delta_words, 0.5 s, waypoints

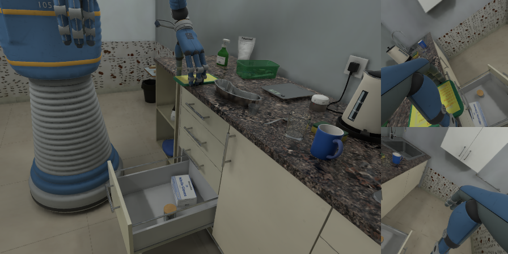R -312 133 789, 0 100 0, 39 0 -92, 154, tips 26 -17 196, 37 167 199, 7 168 200, -22 168 194. L 2 373 1186, 2 100 -1, -47 2 88, 129, tips 26 2 198, 37 -152 200, 7 -153 200, -22 -148 194. Camera 1264, 3 48 87, 100 -7 0

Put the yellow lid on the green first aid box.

R right 0 L left 46 near 20 cw 1 tipleft 1 close 15t501494501i500504500m500503500r500500500
